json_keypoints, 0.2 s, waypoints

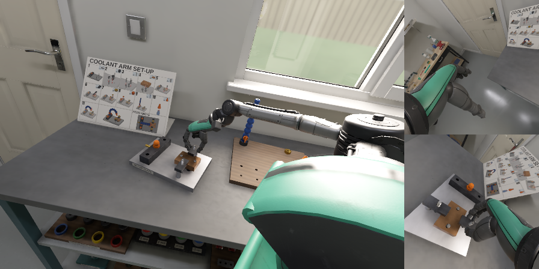R 446 -534 71, 0 1 -100, 97 24 1, 21, tips 14 29 124, 24 64 125, 6 65 124, -10 43 56, -22 42 51. L 556 -38 488, 0 0 -100, -100 0 0, 96, tips 15 12 123, 21 -106 124, 4 -106 125, -13 -107 122, -28 -104 102. Base. Head -53 26. Camera 136 -74 487, 45 -72 -53, -79 -60 14
{"right": {"points": [445.2, -535.3, 190.7, 425.7, -538.7, 70.6, 465.4, -528.9, 70.9], "thumb": [14.5, 28.7, 124.3], "index": [24.1, 64.3, 125.4], "middle": [6.4, 64.7, 124.4], "ring": [-9.7, 42.9, 55.5], "little": [-21.6, 41.6, 50.6]}, "left": {"points": [555.7, -38.2, 608.4, 497.6, -38.4, 488.4, 613.6, -38.3, 488.3], "thumb": [15.1, 12.0, 123.1], "index": [21.1, -105.7, 124.2], "middle": [4.0, -106.2, 125.3], "ring": [-12.5, -106.9, 121.5], "little": [-28.1, -104.4, 102.2]}, "base": [0.0, 0.0, 0.000], "head": [-0.932, 0.460]}

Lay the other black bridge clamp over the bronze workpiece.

{"right": {"points": [445.3, -535.4, 189.3, 424.7, -539.3, 69.2, 466.7, -528.6, 69.4], "thumb": [14.5, 27.5, 124.4], "index": [24.2, 66.3, 125.3], "middle": [6.4, 65.8, 124.5], "ring": [-10.0, 42.4, 56.0], "little": [-21.1, 41.3, 51.0]}, "left": {"points": [555.5, -38.2, 608.4, 497.4, -38.2, 488.5, 613.4, -38.2, 488.4]}, "base": [0.5, 0.3, 0.000], "head": [-0.919, 0.452]}
